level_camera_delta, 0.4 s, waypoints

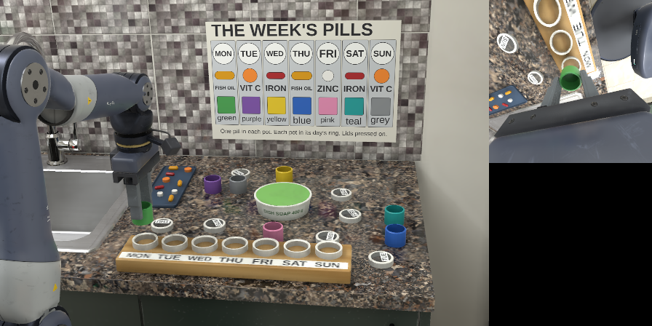R -217 569 1166, 0 100 0, -25 0 -97, 39. Base. Camera 1535, -2 39 92, 100 4 0

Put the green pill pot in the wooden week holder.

R500525500500500500490 B500499500
